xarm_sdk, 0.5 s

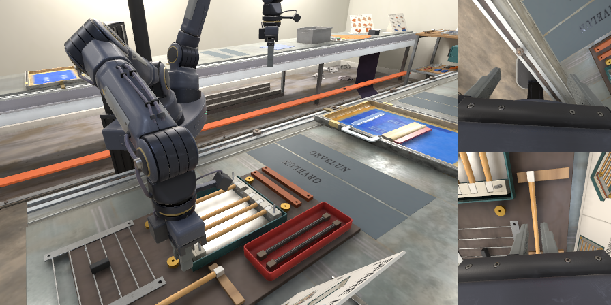R 295 -714 126, -2 3 -100, 66 -75 -4, 19. L 442 57 331, 0 0 -100, 0 -100 0, 110. Base. Camera 440 -1064 544, -13 87 -48, 99 13 -3
right.set_servo_cartesian([295.1, -713.6, 126.1, -177.6, -0.3, 41.6])
right.set_gripper_position(150)
left.set_servo_cartesian([441.7, 56.9, 330.6, -179.9, 0.1, 0.0])
left.set_gripper_position(850)
base.move(0.0, 0.0, 0.0)

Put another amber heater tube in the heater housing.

right.set_servo_cartesian([269.8, -734.6, 98.3, -177.0, 0.1, 41.6])
left.set_servo_cartesian([441.9, 56.9, 330.5, -180.0, 0.1, 0.0])
